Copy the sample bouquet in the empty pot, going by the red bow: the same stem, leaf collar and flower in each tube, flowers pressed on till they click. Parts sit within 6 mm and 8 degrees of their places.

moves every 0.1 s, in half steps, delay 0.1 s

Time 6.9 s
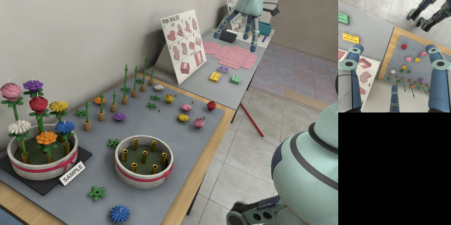C533 R573553469500600500444500417142t500418647i571541647m429541647e609450402

hold
B502502506
B508507521
B514513539
B518518549
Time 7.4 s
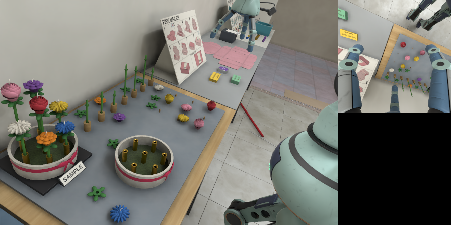C533 R564553465500600500450500414142t500418647i571541647m429541647e603450400

B518517547
B514513536
B506506517
hold
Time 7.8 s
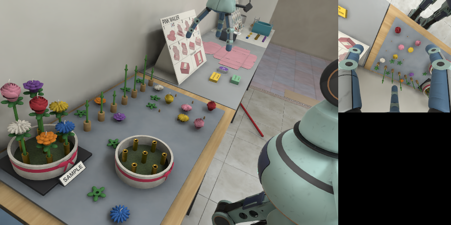C533 R546553457501600500459500409142t500418647i571541647m429541647e593450396

hold
hold
hold
hold
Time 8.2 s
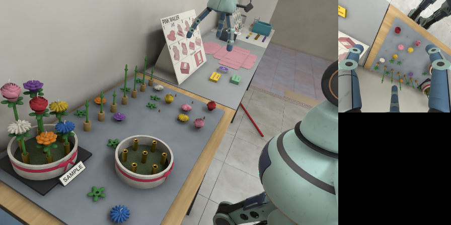C533 R547553457500600500459500409142t500418647i571541647m429541647e594450396

hold
hold
hold
hold
hold
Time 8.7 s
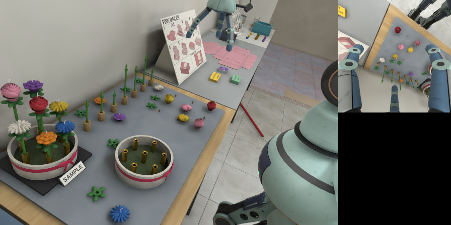C533 R547553457500600500459500409142t500418647i571541647m429541647e594450396

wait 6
R500506500
R502520499e500520500
R502536499e501540497
R504540498e502550495
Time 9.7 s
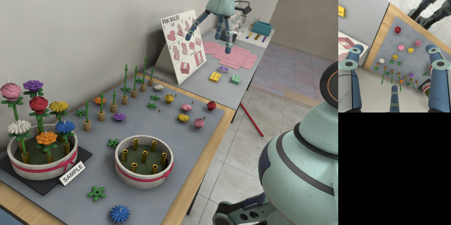C533 R547558457501600500459500409142t500418647i571541647m429541647e593454397

R502528499e503546494
R496520502e503532496
hold
hold
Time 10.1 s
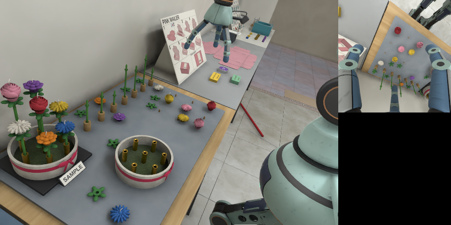C533 R547563457500600500459500409142t500418647i571541647m429541647e594461395

hold
hold
hold
R489492506t500508500i493496500m507496500
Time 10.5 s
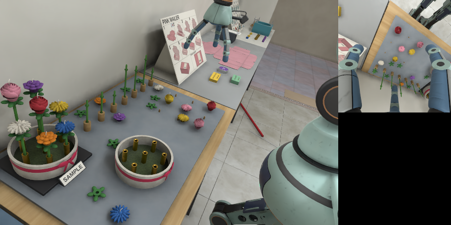C533 R547563457500600500459500409142t500418647i571541647m429541647e594461396

R477488512500498500500t500512500i490494500m510494500
R467498520t500511500i490494500m510494500
R457512525500498500500t500509499i491495499m509495499
R453522527500496500500t500506500i491495500m509495500
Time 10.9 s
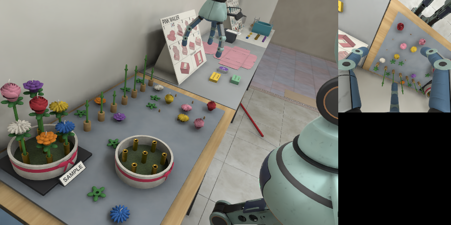C533 R540562461501600500460500408121t500431647i559534647m441534647e589464400

R454528524t500505500i490495500m510495500
R454530524501498502500t500505500i490494500m510494500
R455530526501498502500t500507500i490494500m510494500
R457532525t500508500i490494500m510494500
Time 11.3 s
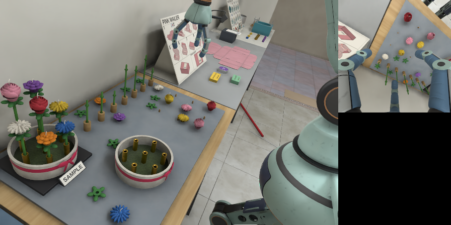C533 R530568466500600500462500407099t500438647i548528647m452528647e582470408

R457532525500496500500t500508500i490494499m510494499
R459530524t500508500i490494496m510494496
R458532523501498502500t500508500i490494491m510494491
R458532523501498502500t500509500i488493487m512493487
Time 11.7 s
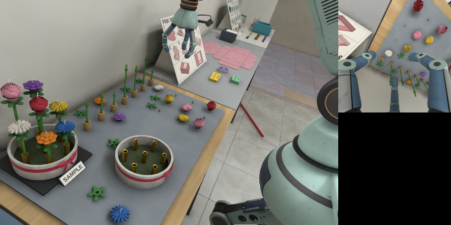C533 R520575472501600500464500407073t500448647i535520643m465520643e574477415

R457532525501496502500t500510497i496498494m504498494
R457532525t500512492i496498494m504498494
R457532525501498502500t500512489
R459534524t500511490i500500499m500500499
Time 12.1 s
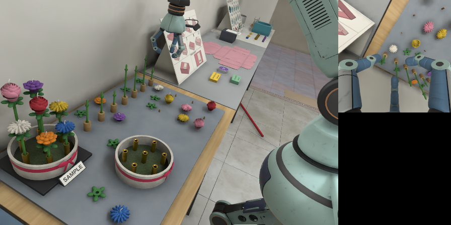C533 R510582477500600500466500406052t500462640i528516634m472516634e567487421

R459534522500498500500t500510497i492496496m508496496
R458536523500496500500t500498503i499500499m501500499
R458538523t500499500i500500499m500500499
R462540522501498502500t500502497i498499499m502499499
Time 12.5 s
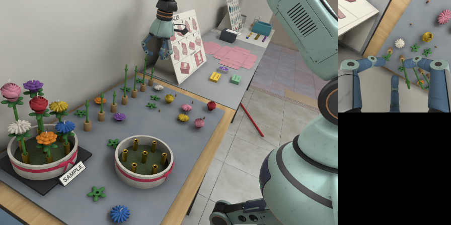C533 R501590482501600499468500405046t500466638i525515632m475515632e560498426

R464540521501498502500t500502496i502501501m498501501
R466542521501498502500
R466546518t500499498
R470548516501498502500
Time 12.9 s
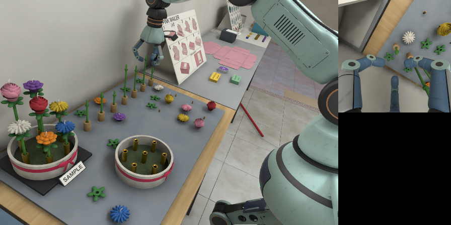C533 R493599487500600500469500405046t500469634i527516633m473516633e554512431

R474552514
R480554513500498500500
R485554510
R491544505
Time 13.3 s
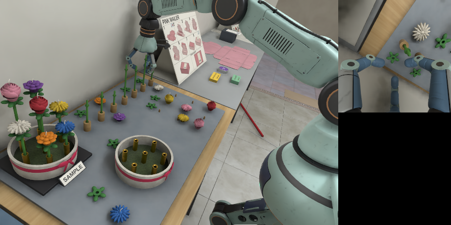C533 R489611489500600499471500404047t500469633i527516633m473516633e551526434

R496532502
R500518500
hold
hold
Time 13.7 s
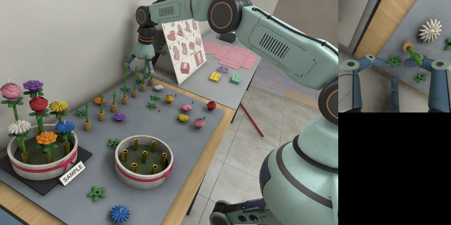C533 R488616490500600500471500404047t500469633i527516633m473516633e550529434

R499514498504500503500
R497528499507500505500
R497528499506500503500
R500520500
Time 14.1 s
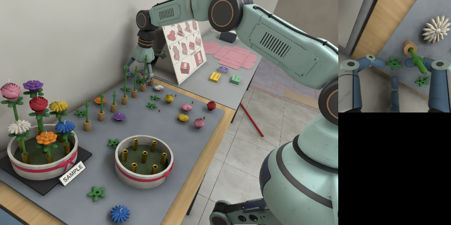C533 R488620489498600503471502404047t500469633i527516633m473516633e550527434

R500518500
R500514500t500504500i496497500m504497500
R500508500
R500504500i495497500m505497500
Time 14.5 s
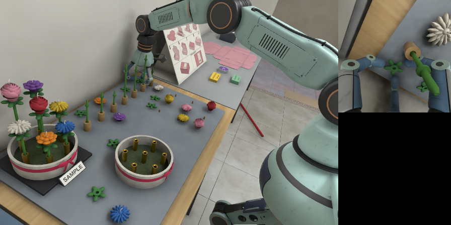C533 R488623489498600503471503404041t500471633i525514633m475514633e550529434

Rt500506500i495497500m505497500
R500502500i495497500m505497500
Rt500505500i495497500m505497500
Rt500498500i495497500m505497500
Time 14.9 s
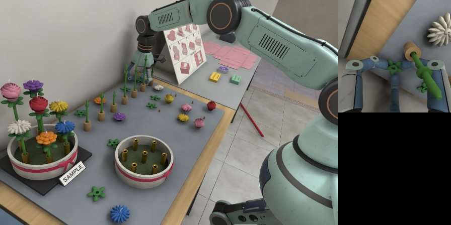C533 R488623489498600503471503404031t500476633i520512633m480512633e550529434

Rt500500499i498499498m502499498
Rt500502497i496497496m505497496
Rt500506497i495497496m506497495
Rt500504498i498498499m503498498
